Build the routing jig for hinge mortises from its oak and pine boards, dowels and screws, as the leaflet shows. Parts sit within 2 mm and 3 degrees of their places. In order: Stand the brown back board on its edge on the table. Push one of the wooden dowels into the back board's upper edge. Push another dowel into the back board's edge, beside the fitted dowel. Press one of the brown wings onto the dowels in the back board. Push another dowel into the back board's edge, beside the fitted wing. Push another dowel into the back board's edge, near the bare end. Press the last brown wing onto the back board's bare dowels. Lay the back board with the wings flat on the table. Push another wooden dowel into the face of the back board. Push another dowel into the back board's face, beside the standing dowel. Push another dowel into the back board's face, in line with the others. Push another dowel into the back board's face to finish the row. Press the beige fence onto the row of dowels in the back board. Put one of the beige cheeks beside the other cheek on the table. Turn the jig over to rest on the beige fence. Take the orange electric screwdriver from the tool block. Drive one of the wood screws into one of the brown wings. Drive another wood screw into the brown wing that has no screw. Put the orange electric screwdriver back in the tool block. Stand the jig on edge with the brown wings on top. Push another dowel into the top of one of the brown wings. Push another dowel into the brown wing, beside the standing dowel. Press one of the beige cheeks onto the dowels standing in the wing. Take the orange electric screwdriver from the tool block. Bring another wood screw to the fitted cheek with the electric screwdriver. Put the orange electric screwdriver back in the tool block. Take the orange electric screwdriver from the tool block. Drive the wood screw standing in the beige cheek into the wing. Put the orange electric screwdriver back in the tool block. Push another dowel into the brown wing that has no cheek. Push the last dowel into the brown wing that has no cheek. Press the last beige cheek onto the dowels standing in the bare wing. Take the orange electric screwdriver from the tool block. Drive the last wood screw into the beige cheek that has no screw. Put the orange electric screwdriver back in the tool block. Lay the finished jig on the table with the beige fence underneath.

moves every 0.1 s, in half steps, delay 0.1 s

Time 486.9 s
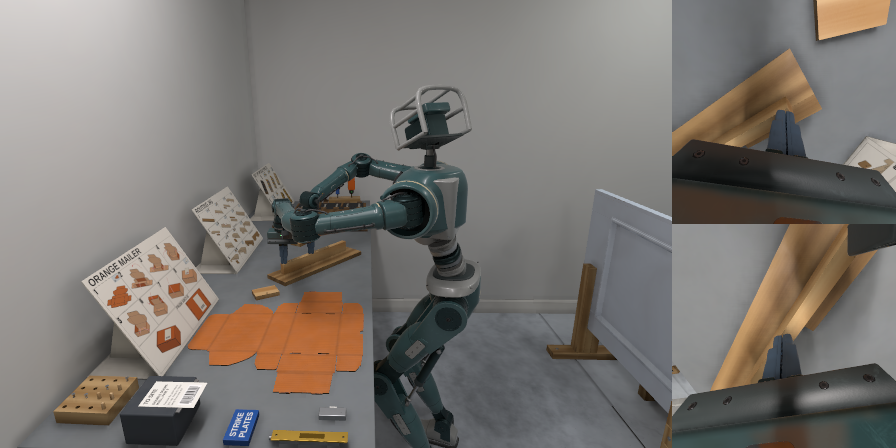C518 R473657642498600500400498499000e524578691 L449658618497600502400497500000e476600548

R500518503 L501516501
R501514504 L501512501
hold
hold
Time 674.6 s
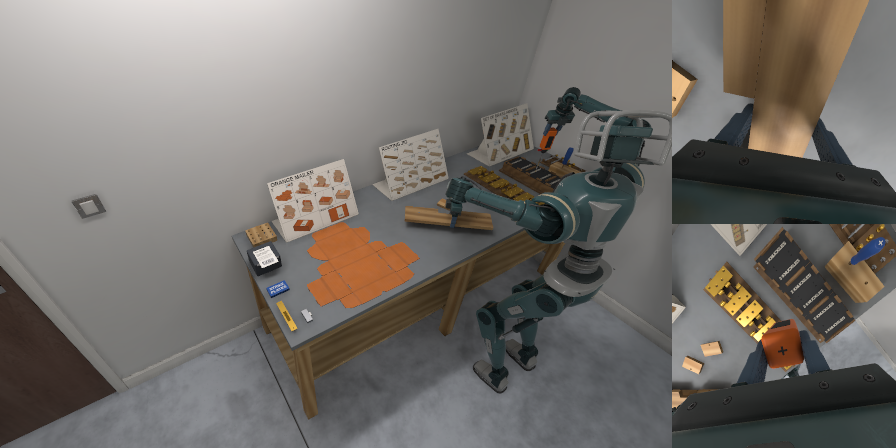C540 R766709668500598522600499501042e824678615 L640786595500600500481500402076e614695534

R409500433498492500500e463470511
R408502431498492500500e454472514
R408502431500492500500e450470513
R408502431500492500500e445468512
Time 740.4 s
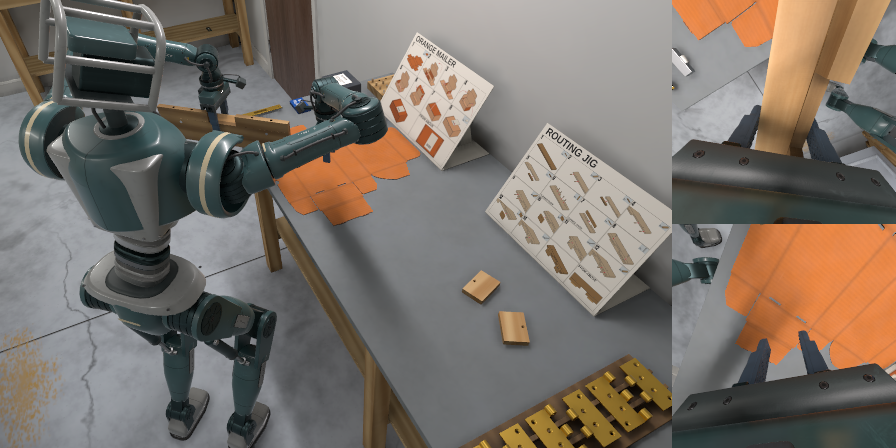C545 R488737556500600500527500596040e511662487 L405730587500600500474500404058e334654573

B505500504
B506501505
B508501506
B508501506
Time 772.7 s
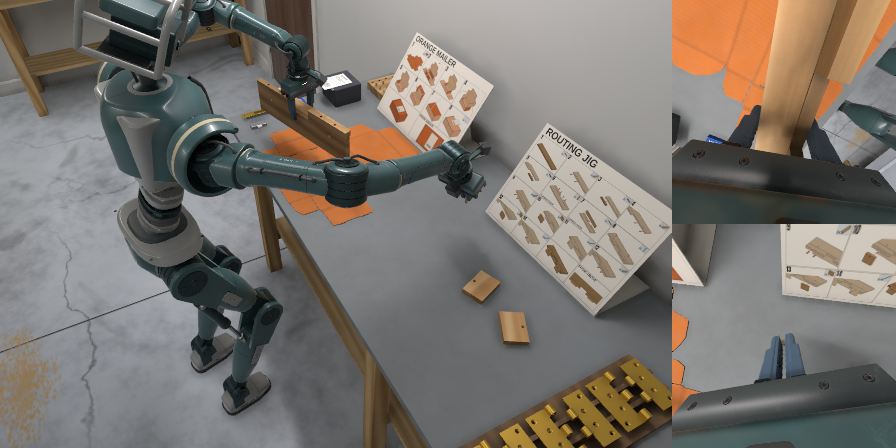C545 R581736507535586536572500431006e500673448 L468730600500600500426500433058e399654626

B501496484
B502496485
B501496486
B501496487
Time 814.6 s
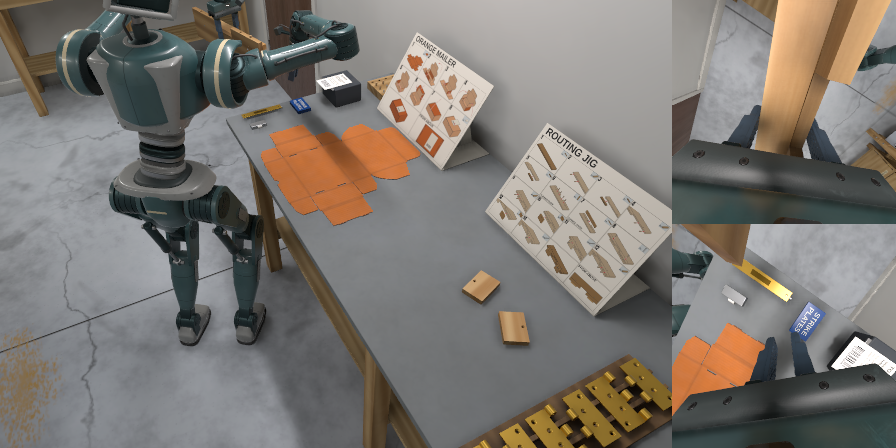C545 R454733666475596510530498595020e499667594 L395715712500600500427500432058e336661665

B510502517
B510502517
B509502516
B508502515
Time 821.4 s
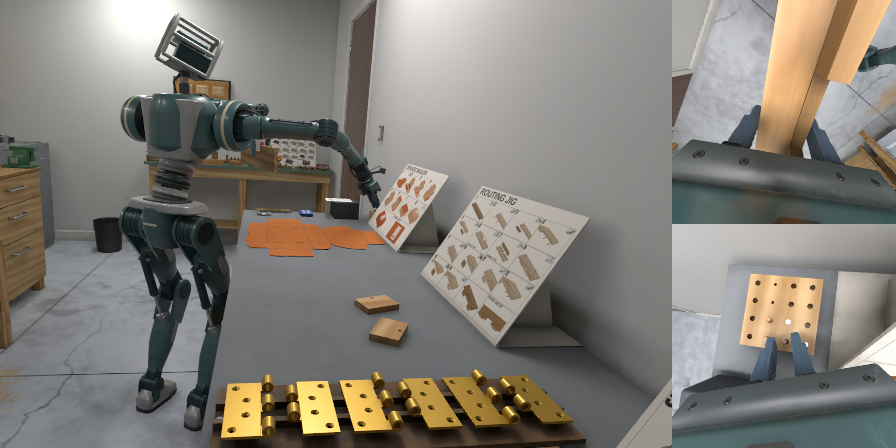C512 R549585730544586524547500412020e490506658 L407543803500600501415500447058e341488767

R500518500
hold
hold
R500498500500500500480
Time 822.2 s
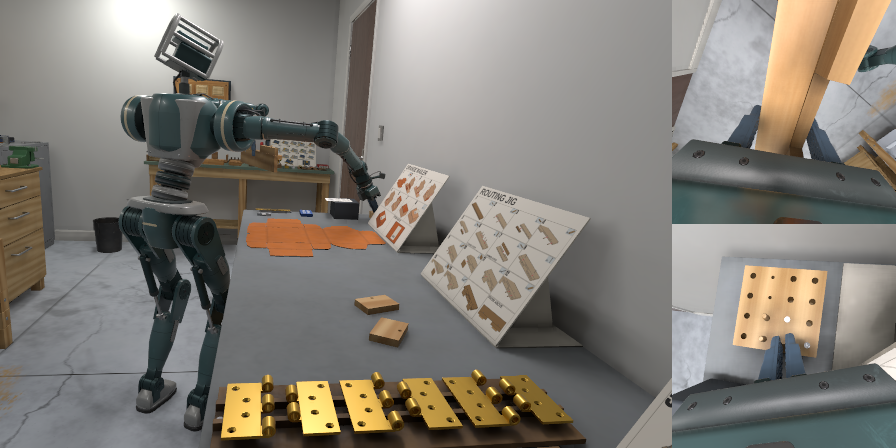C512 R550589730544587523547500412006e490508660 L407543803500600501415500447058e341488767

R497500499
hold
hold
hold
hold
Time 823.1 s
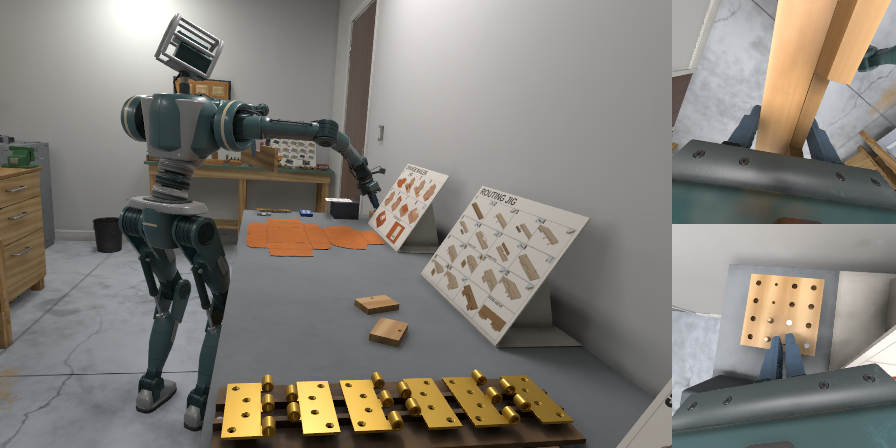C512 R549582730544587524547500412006e490506658 L407543803500600501415500447058e341488767

R502396499
R502394499
R499396498
R499398498
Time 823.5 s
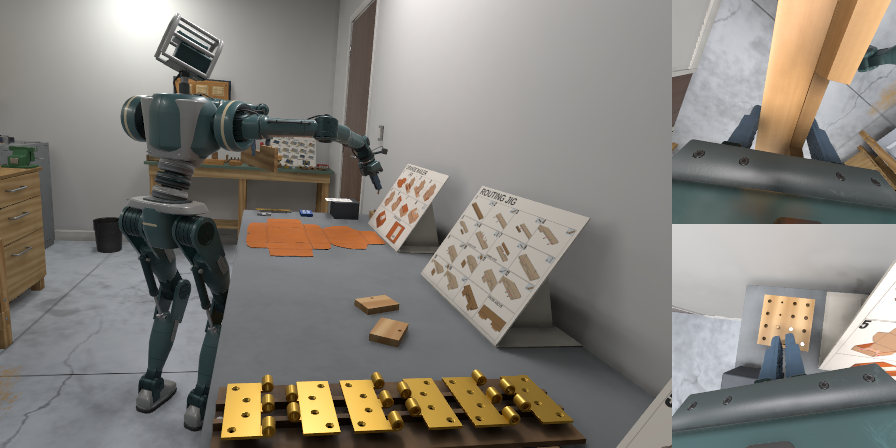C512 R549561730544586524547500412006e489503652 L407543803500600501415500447058e341488767

R500404500
R500414500500502500500
R500430500
R502448499
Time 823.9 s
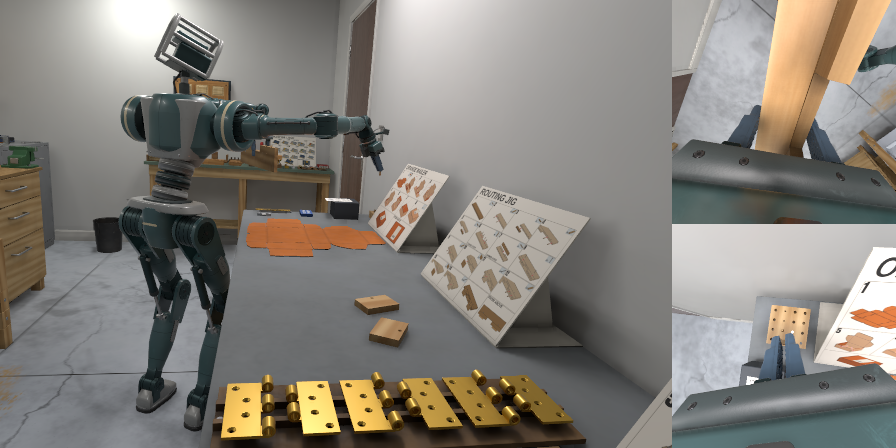C512 R549541730544586524547500411006e489500651 L407543803500600501415500447058e341488767

R500472500
R500490500
hold
hold
hold
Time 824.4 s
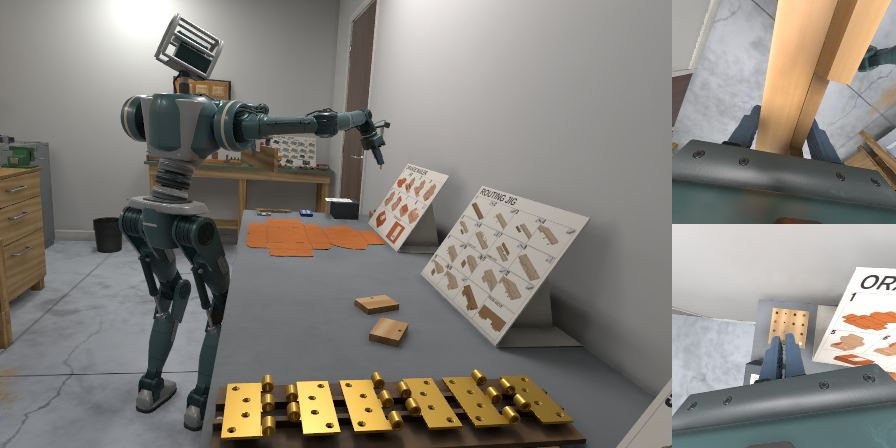C512 R549536730544586524546500411006e489499652 L407543803500600501415500447058e341488767

hold
B498499499
B496499498
B495498497
B494498496
B493498495
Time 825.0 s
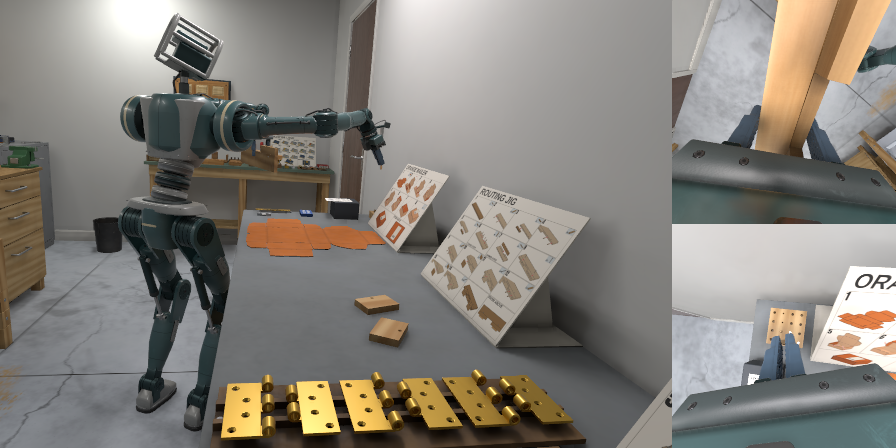C512 R550536728545586523546500411006e489499650 L408543801500600501415500447058e341488766

B492498495
B491497495
B490497494
B490497493
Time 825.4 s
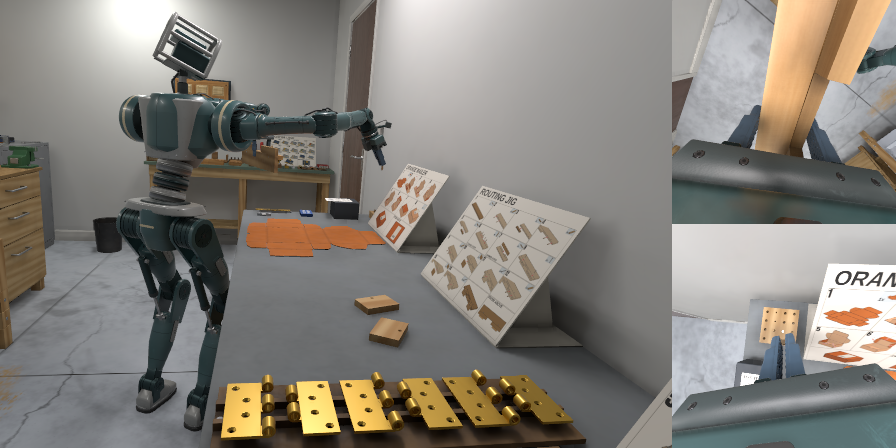C512 R550536722545586523545500411006e488499644 L409543798500600501414500448058e342488763

B490497493
B490496494
B490496494
B491497494
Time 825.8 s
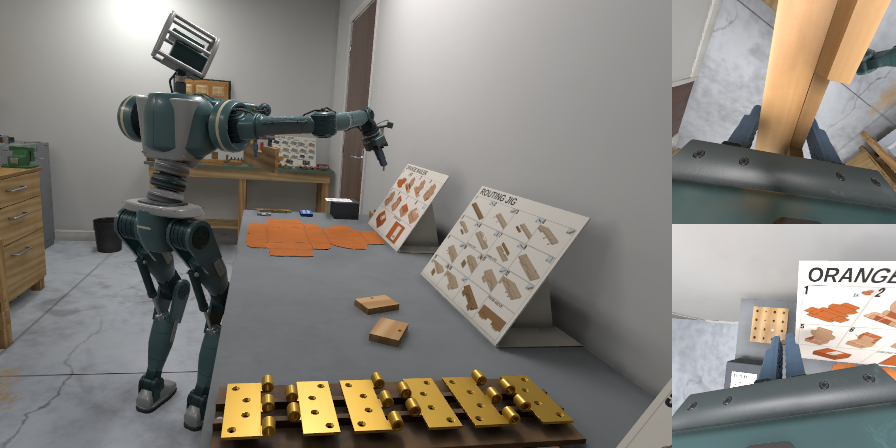C512 R551536713545586522543500410006e488499637 L412543791500600501413500450058e344488759

B491498495
R498498501 B492498495
B493498496
B494498496
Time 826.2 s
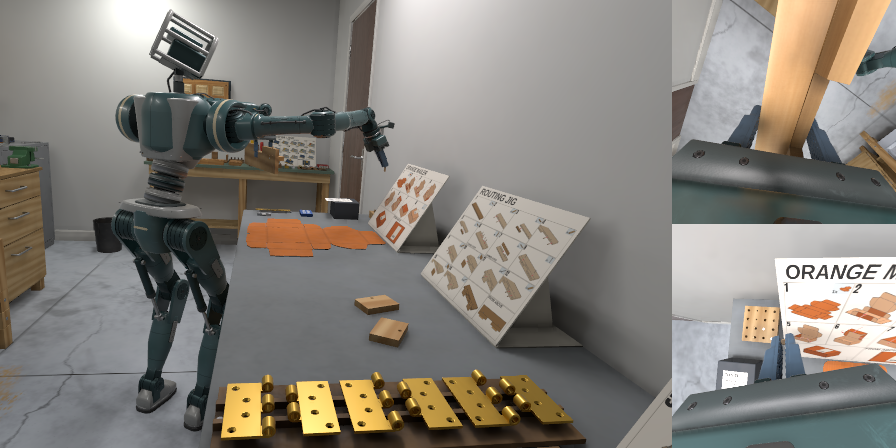C512 R551536706546586521541500409006e487499631 L413543786500600501413500451058e345488755

B495498497
B496498498
B498499499
hold
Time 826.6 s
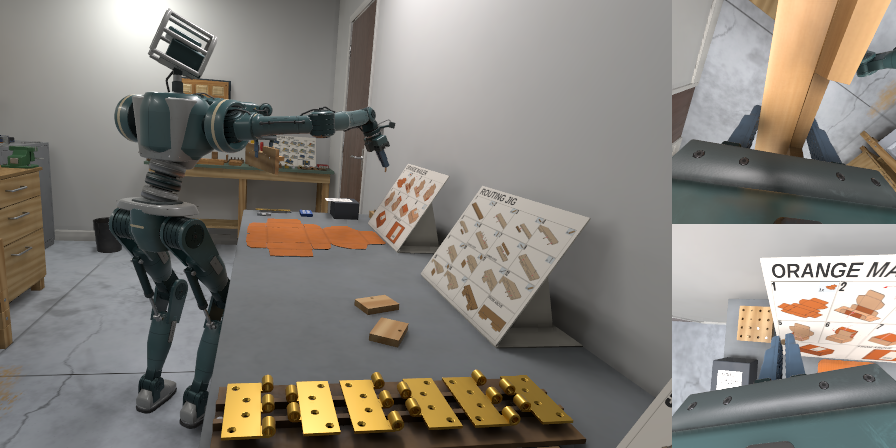C512 R552536702546586521541500409006e487499628 L415543784500600501412500452058e346488753

B499500499
B498499498
B496499497
B495499497
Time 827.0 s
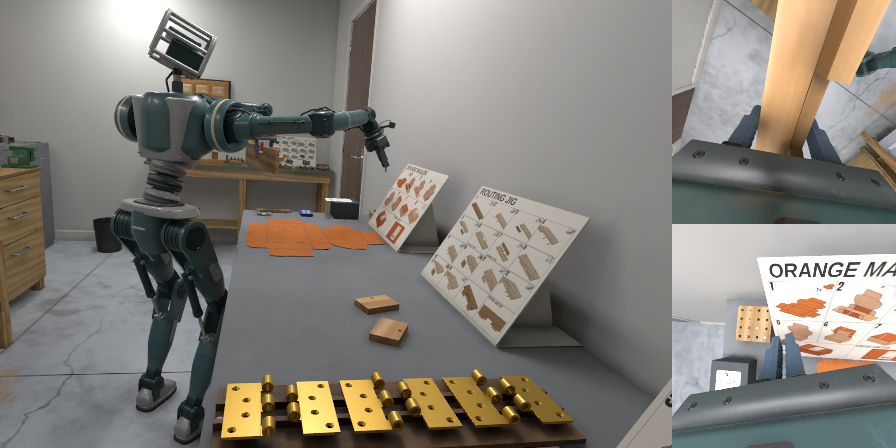C512 R552536701546586520540500409006e486499627 L415544783500600501412500452058e346488752

B494498497
B493497496
B492497495
B491497494
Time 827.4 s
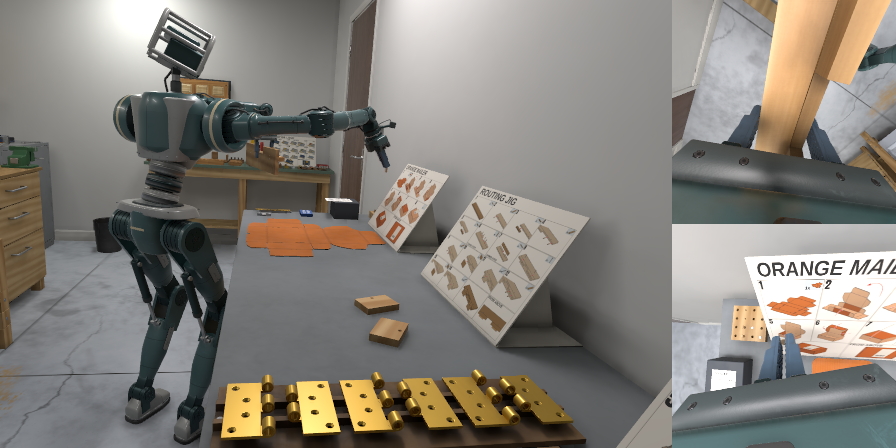C512 R552536696546586520539500408006e486499623 L416544780500600501412500453058e347488750

B490497494
B490497494
B490497493
B490497493
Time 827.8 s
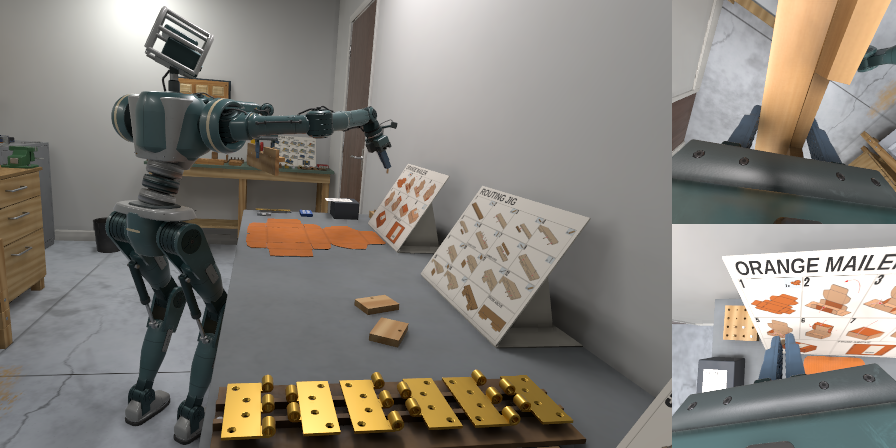C512 R552536690546586519538500408006e485499616 L417543775500600501411500455058e348488745

B490497494
B490497495
B491497495
B492497495
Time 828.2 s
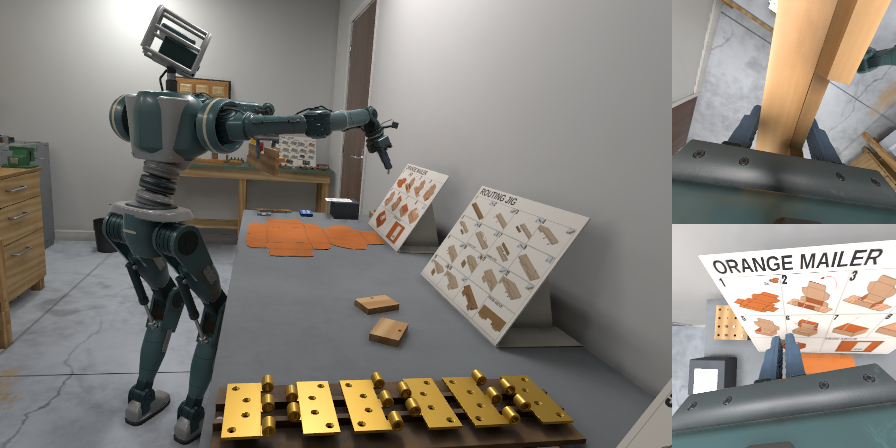C512 R552536680547586518536500407006e483499610 L419543769500600501410500457058e349488741

B493498495
B494498496
B495498497
hold
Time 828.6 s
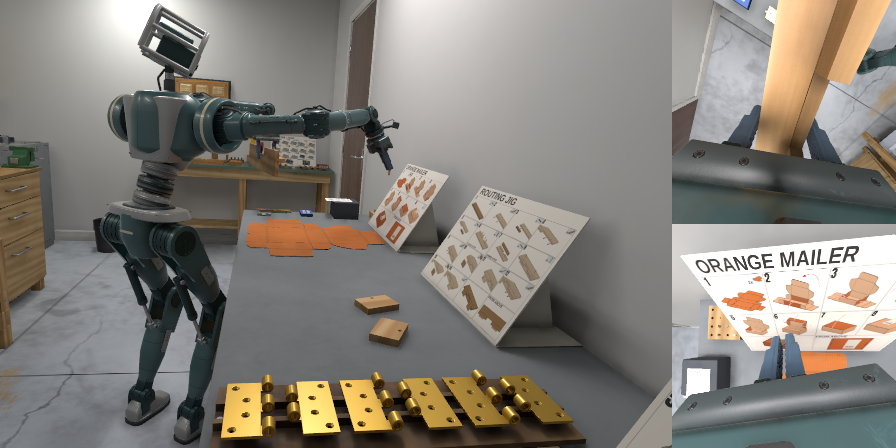C512 R552536674547586518535500406006e482499604 L420543764500600501409500458058e350488738

B498500499
hold
B499500499
B498499498
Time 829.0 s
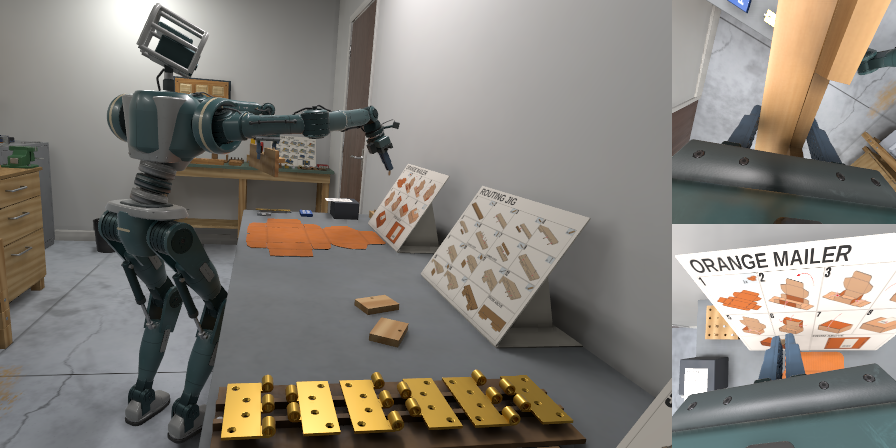C512 R552536673547586518535500406006e482499603 L421543763500600501409500458058e350488737

B496498497
B495498497
B493498496
B492498495
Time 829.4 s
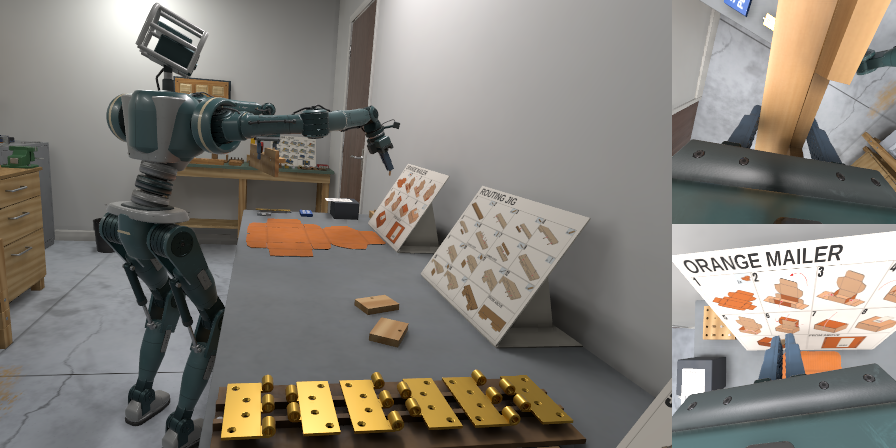C512 R552536670547586517534500406006e482499601 L421543761500600501409500459058e351488736

B492497495
B491497495
B490497494
B490497493
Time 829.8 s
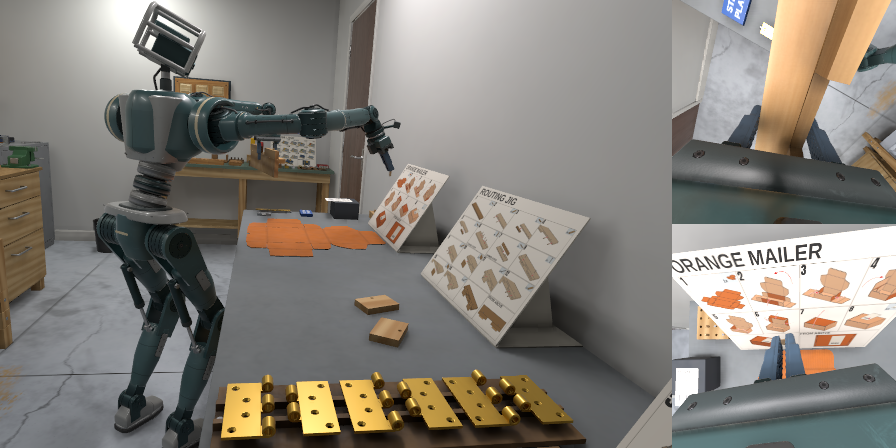C512 R552536663548586517533500405006e480499595 L423543757500600501408500460058e351488732

B490497493
B490497494
B490497494
B491497494
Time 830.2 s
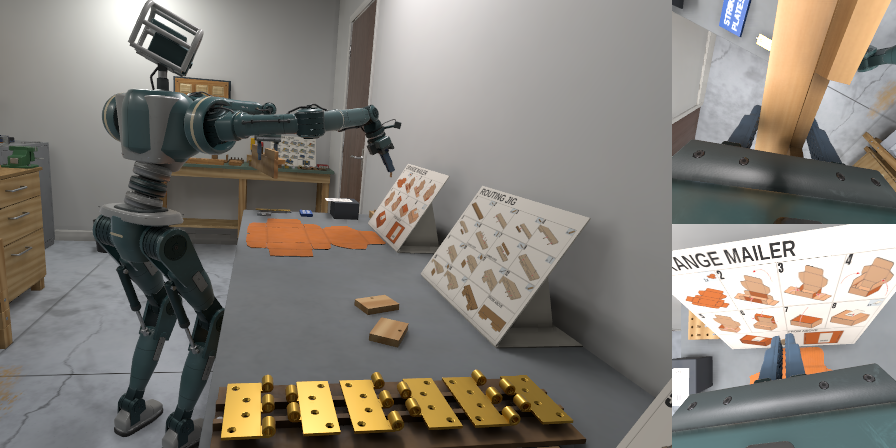C512 R551536655548586516531500405006e479499588 L424543751500600501408500462058e352488728

B492497495
B492497496
B493497496
B494498496
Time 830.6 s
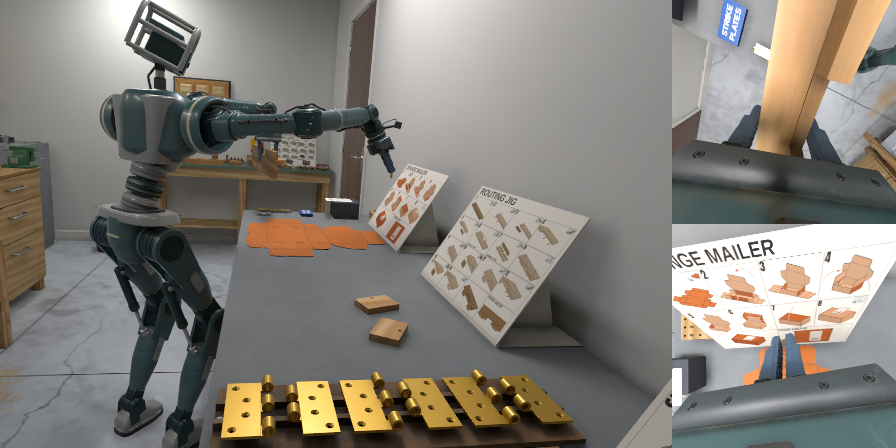C512 R551536648548586515529500404006e477499583 L425543746500600501407500463058e353488724

B496499497
B497499498
hold
hold
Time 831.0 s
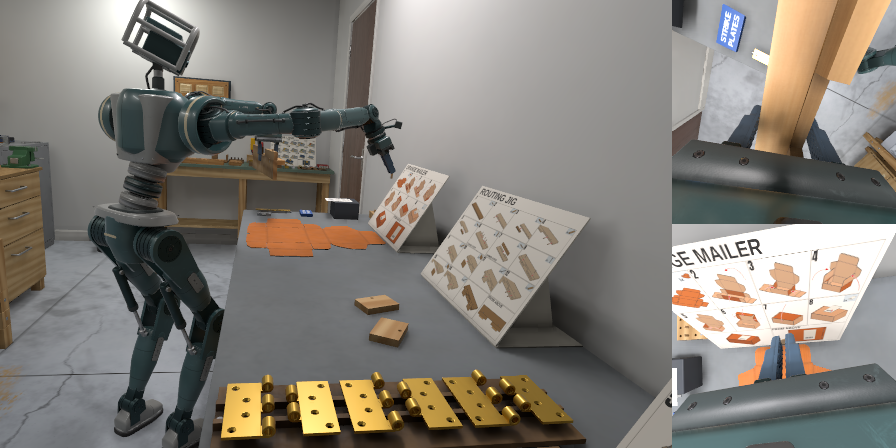C512 R551536644548586514528500404006e476499579 L426543743500600501407500464058e353488722

B499500499
B497499498
B495499497
B494498497
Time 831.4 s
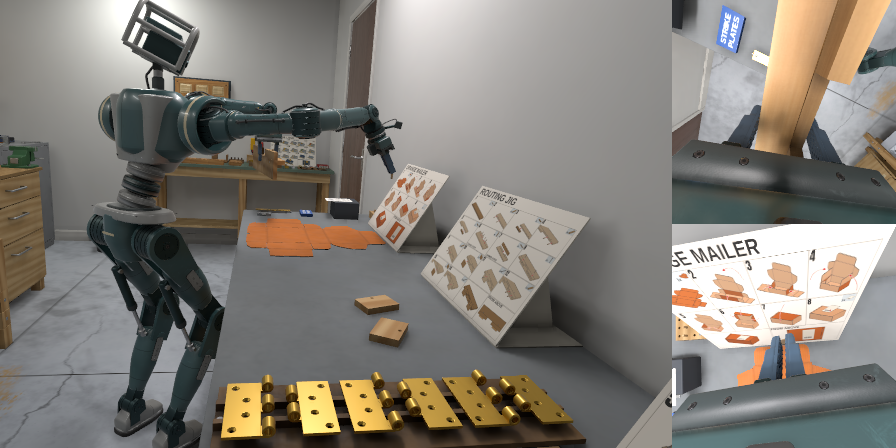C512 R551536643548586514528500404006e476499578 L426544743500600501407500464058e354488721

B493498496
B492497495
B492497495
B491497494
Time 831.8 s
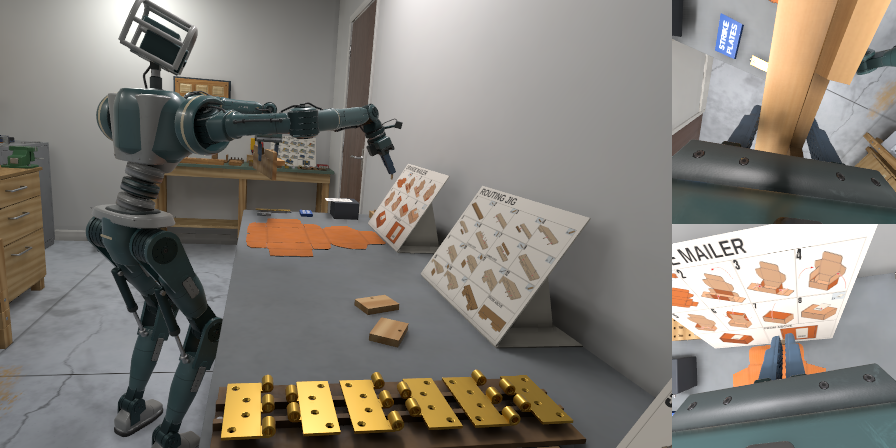C512 R550536638548586514527500404006e475499574 L426544739500600501406500466058e354488718

B490497494
B490497494
B490497494
B490497494
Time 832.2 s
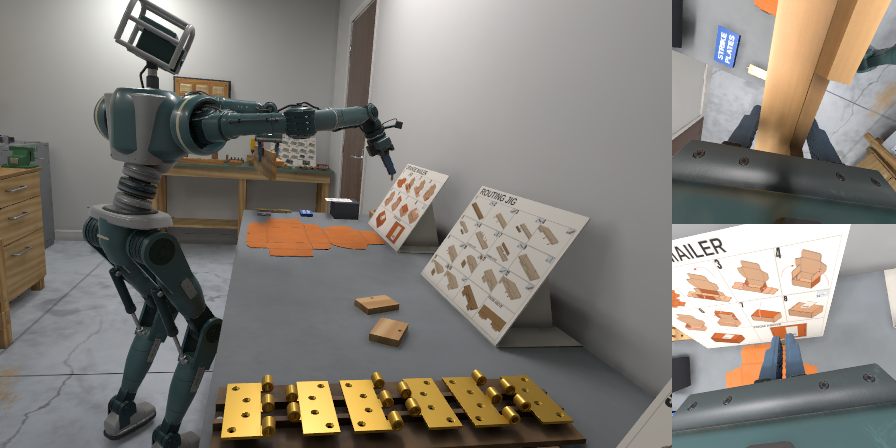C512 R549536630549586513525500403006e473499568 L427543733500600501406500467058e355488714

B490497494
B491497494
B492497494
B492497495
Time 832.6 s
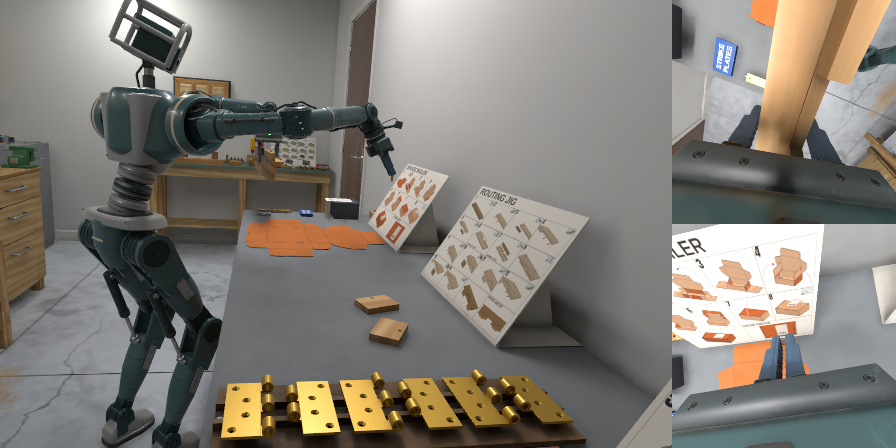C512 R548536622549586512524500403006e471499561 L428543727500600501405500469058e355488709

B493498496
B495498497
B496499498
B497499498
